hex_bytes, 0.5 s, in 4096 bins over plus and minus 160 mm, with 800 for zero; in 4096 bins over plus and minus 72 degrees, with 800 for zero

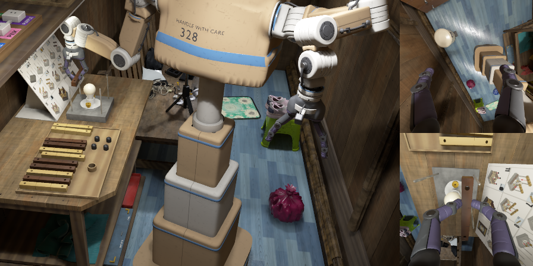R -476 914 1678, 0 100 3, -100 0 5, 13, tips 0 -15 145, 0 15 146. L 302 646 893, 0 100 0, -92 0 40, 126, tips 0 75 146, 0 -74 147. Base. Camera 1113, 4 57 82, 100 -7 0

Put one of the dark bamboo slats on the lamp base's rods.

8068DE80E800800800FFF8008008008008008008007FC802800800800000800800800800800800800800800
